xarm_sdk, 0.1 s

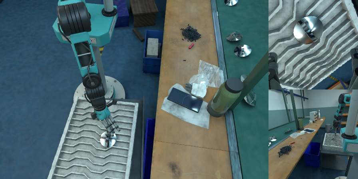R 524 254 667, 29 15 -95, 55 78 29, 106, tips 0 -64 122, 19 86 109, 0 63 123, -19 83 111. Camera 893 453 1585, -55 -8 -83, -14 99 0
arm.set_servo_cartesian([524.1, 254.2, 666.7, 163.0, 8.0, 142.2])
arm.set_gripper_position(850)
arm.move_thumb(0.0, -64.3, 121.7)
arm.move_index(19.3, 85.7, 109.0)
arm.move_middle(0.0, 63.0, 123.0)
arm.move_ring(-19.3, 83.1, 111.2)

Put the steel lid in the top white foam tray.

arm.set_servo_cartesian([522.3, 252.9, 672.7, 162.4, 8.5, 142.0])
arm.move_thumb(0.0, -63.4, 121.9)
arm.move_index(19.3, 85.3, 109.8)
arm.move_middle(0.0, 62.9, 123.1)
arm.move_ring(-19.3, 86.0, 108.5)
